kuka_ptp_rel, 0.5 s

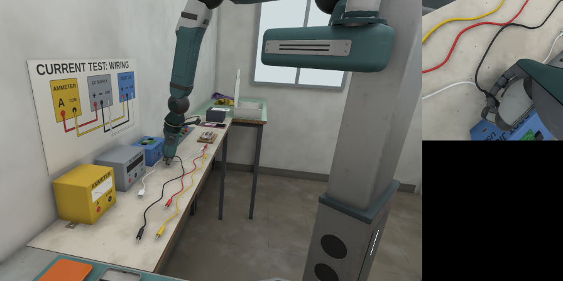R joints -26 82 88 -6 -112, 528 189 20, 63 -31 -71, -43 61 -66, 1, tips 17 34 106, 19 54 108, 6 45 65. Torso joints 916. Base. Camera -238 698 412, 68 -65 -33, -68 -73 4

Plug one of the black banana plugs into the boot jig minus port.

PTP_REL {A1 0.08, A2 1.68, A3 -9.14, A4 16.93, A5 5.76}
GRIP(0.0)
